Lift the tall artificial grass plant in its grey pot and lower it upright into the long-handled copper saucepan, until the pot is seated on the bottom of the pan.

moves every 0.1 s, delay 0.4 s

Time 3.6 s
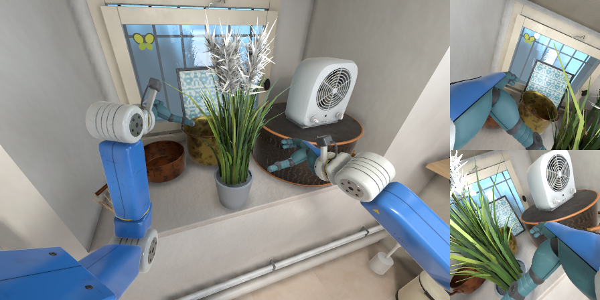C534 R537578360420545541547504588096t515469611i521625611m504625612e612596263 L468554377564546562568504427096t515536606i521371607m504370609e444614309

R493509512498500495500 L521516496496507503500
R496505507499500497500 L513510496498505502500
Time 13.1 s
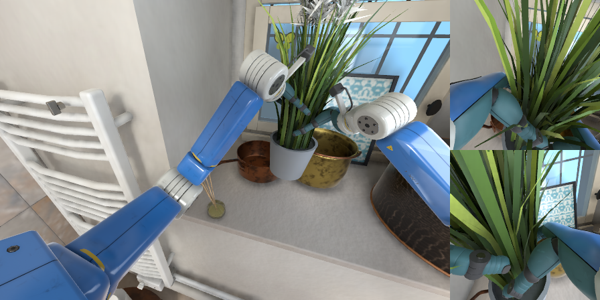C534 R562563379439562550564501577096t514485620i520602626m503595626e612578274 L550546380576562523529499404096t514516621i520394624m504403625e471582326

hold
hold
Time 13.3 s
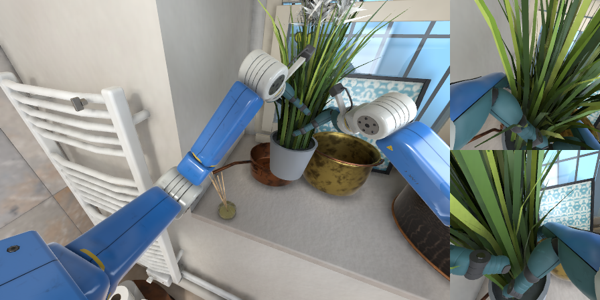C534 R562563378439562550564501577096t514485620i520602626m503595626e612578273 L550546380576562522529499404096t514516621i520394624m504403625e471582325

Lt500487503
hold
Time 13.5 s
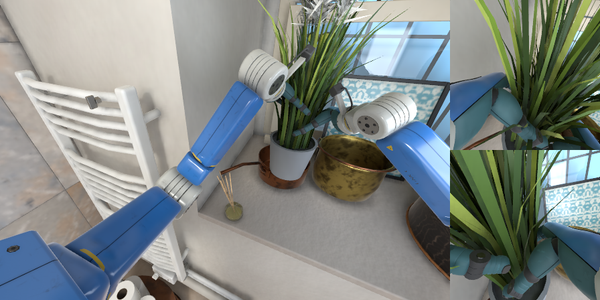C534 R562563378439562550564501577096t514485620i520601626m503595626e612578273 L550546380576561522529499404096t514516621i520394624m504403625e472582326

hold
hold
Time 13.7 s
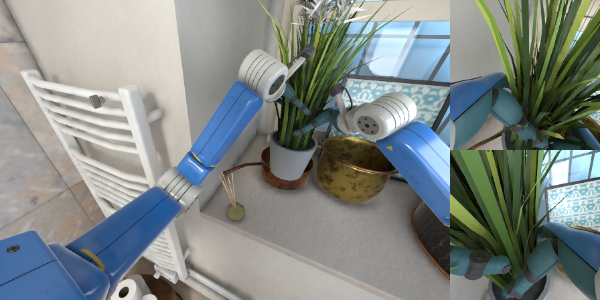C534 R562563378439562550564501577096t514485620i520601626m503595626e612578273 L550546380576561522529499404096t514516621i520394624m504403625e471582326

R500498507 L500498507
R501498516 L503498517
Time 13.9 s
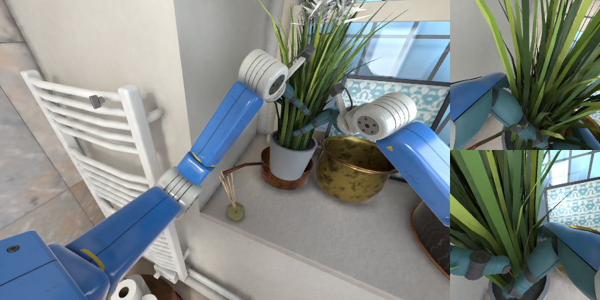C534 R562563378439561550564501577096t514485620i520601626m503595626e612578274 L550546380576562523529499404096t514516621i520394624m504403625e471582326

R505498526501499499500 L507498527501499500500
R509498533 L510498533
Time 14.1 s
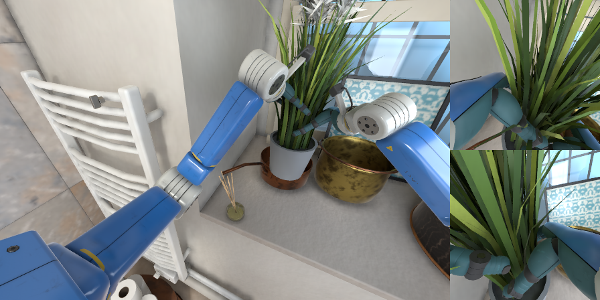C534 R562563378439561550564501577096t514485620i520601626m503595626e612578274 L550546380576562523529499404096t514517621i520394624m504403625e471582326

R512498538501498499500 L513498538500498500500
R514497541501498499500 L515498540
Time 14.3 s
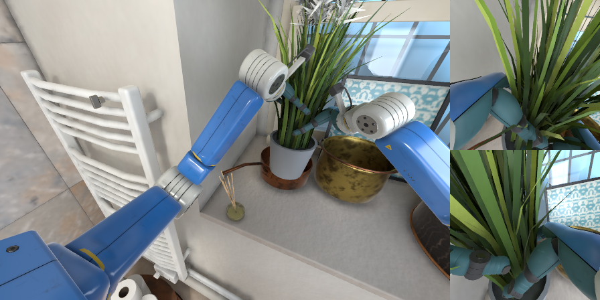C534 R562563381439561550564501577096t514485620i520601626m503595626e611578274 L551546382575562523529499404096t514517621i520394624m504403625e471581326

R515497542501498499500 L516498541501498500500
R515497542501498499500e470479525 L516499541
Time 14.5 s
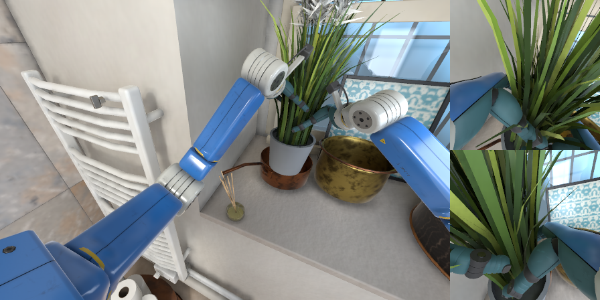C534 R564563386439561550564501577096t514485620i520601626m503595626e610576277 L552546388575562523530500404096t514517621i520394624m504403625e472579327

R514504540502497499500e466481525 L515505538501497500500
R511514535502497499500 L512515533501497500500
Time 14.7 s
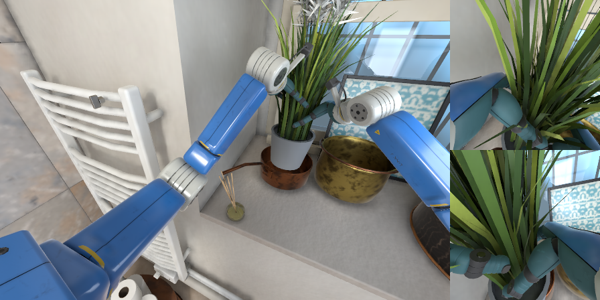C534 R567563394438562549563501578096t515485621i520601626m503595626e607574280 L555546396575562523530499405096t514517621i520394624m504403625e475575327

R507527524 L508528522501497500500
R503537511501498499500 L504538510501498500500
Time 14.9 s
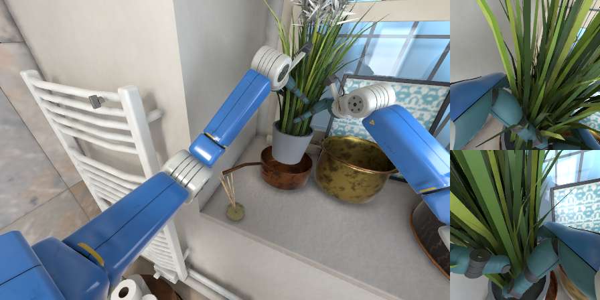C534 R570563403437562548562502579096t515485621i520601626m503595626e603570284 L559546405575562524531499405096t514517621i520394624m504403625e478570327

R500543502 L501544501
R498542497 L500542497501499500500
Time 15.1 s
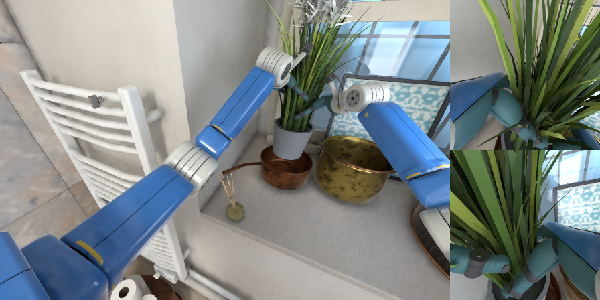C534 R573565412436561547560502580096t515485621i520601626m503595626e596566289 L562548413574562525533499406096t514517621i520394624m504403625e481564327

R497538496 L499538496
R497531496 L499532496
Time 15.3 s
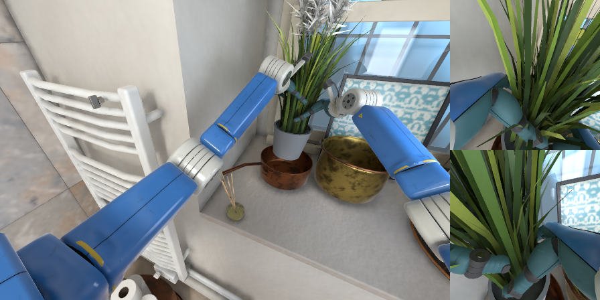C534 R575571416436561546559502581096t515485620i520601626m503595626e591564292 L563554417574562527534499406096t514517621i520394624m504403625e484562326

R497524496 L498525496
R497520496 L498520496e497509499
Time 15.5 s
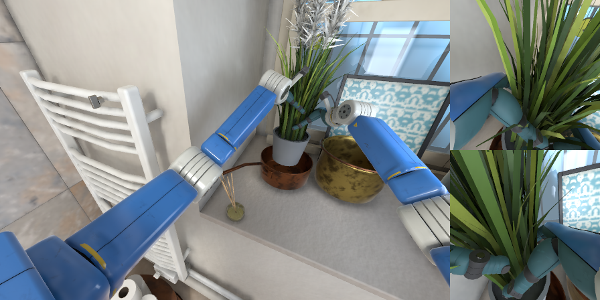C534 R575580417435561545559502581096t514485620i520601626m503595626e590566292 L564563418574562527535499406096t514517621i520394624m504403625e483567325

R497515495 L499515496
R497512495 L499512497
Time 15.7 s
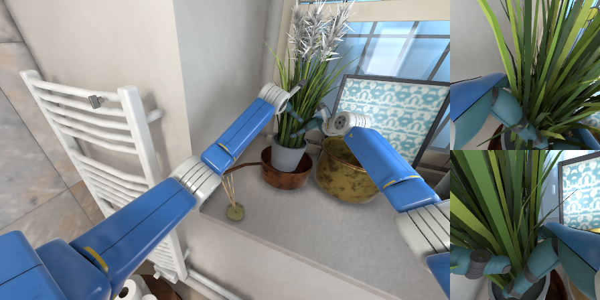C534 R575588417435561545559502581096t514485620i520601626m503595626e589571291 L564571418574562528535500406096t514517621i520394624m504403625e483573324

R497509496 L499509497
R497507496 L499507497
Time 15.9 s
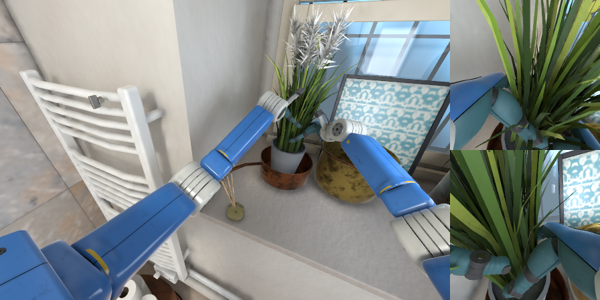C534 R575593417436561546559501581096t514485620i520601626m503595626e589573291 L563576418574562528535500406096t514517621i520394624m504403625e482576323

R497505496 L499506497
R497504496 L499504497
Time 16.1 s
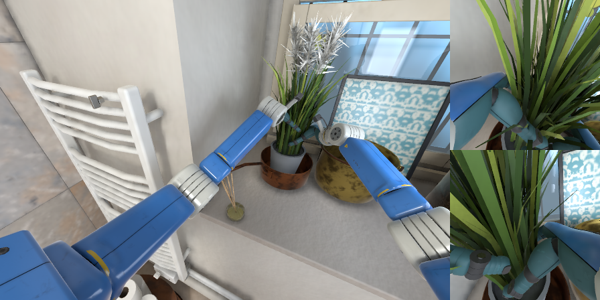C534 R575597417436561546559501581096t514485620i520601626m503595626e589575291 L564580418574562528535500407096t514517621i520394624m504403625e481578323

L499502496
hold
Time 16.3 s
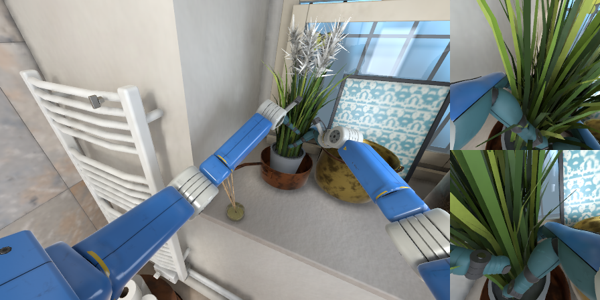C534 R575599417435561546559502581096t514485620i520601626m503595626e588576291 L564582418574562528535500406096t514517621i520394624m504403625e481579323

hold
hold
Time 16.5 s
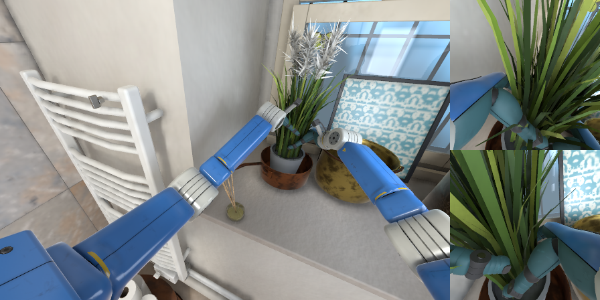C534 R575600417436561546559501581096t514485620i520601626m503595626e588576291 L564583418574562528535500406096t514517621i521394624m504403625e481580323

R498502497t500503501i500494502m501498500 L501501498t499494502i500505502m500503501
R499502497t499500500i499500500m500499500 L500501498t499500500i500499500m500500501
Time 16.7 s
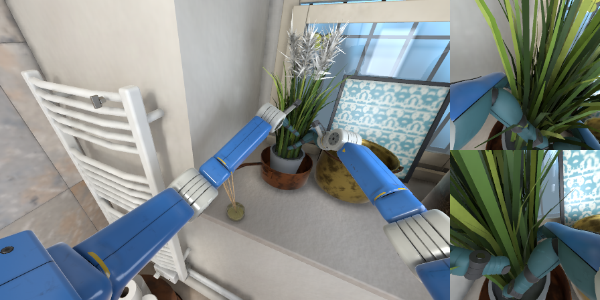C534 R575600418436561546559501581096t514485620i520601626m503595626e588577291 L564583418574561528535500406096t515517621i521394624m504403625e481580323

R499501496t500498498i500502499m500502500 Lt500502499i500498499m500498500
Rt501496498i500504498m500504500 L500500498t500504498i500495498m500496500
R501500496t505491495i501513493m500517496 L499499497t499506496i500489494m500483495
R502499495t501488494i501517491m500522492 L498497496t501515488i501480485m500477489
